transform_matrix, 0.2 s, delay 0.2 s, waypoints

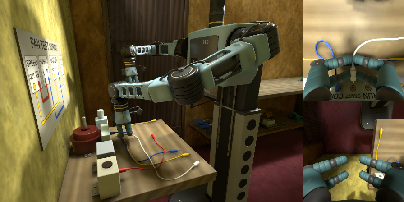R 360 -333 175, -6 0 -100, 0 100 0, 22, tips 19 -19 109, 19 19 109, -19 19 109, -19 -19 109. L 475 -33 19, -5 1 -100, 3 100 1, 0, tips 19 5 109, 19 -6 109, -19 -12 108, -19 11 108. Base. Camera 576 640 376, -31 -91 -27, -94 33 -2
right matrix: -0.998 0.004 -0.065 0.360 0.004 1.000 -0.001 -0.333 0.065 -0.001 -0.998 0.175; gripper: 0.022; thumb: 0.019 -0.019 0.109; index: 0.019 0.019 0.109; middle: -0.019 0.019 0.109; ring: -0.019 -0.019 0.109
left matrix: -0.998 0.031 -0.049 0.475 0.031 0.999 0.011 -0.033 0.050 0.010 -0.999 0.019; gripper: 0.000; thumb: 0.019 0.005 0.109; index: 0.019 -0.006 0.109; middle: -0.019 -0.012 0.108; ring: -0.019 0.011 0.108
base: 0.000 0.000 0.000

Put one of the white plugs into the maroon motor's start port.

right matrix: -0.998 0.006 -0.063 0.360 0.006 1.000 -0.001 -0.332 0.063 -0.002 -0.998 0.175; gripper: 0.023; thumb: 0.019 -0.020 0.110; index: 0.019 0.019 0.110
left matrix: -0.998 0.048 -0.043 0.484 0.048 0.999 0.011 -0.033 0.043 0.009 -0.999 0.015; gripper: 0.001; thumb: 0.019 -0.008 0.097; index: 0.019 0.012 0.090; middle: -0.019 0.006 0.092; ring: -0.019 -0.006 0.092
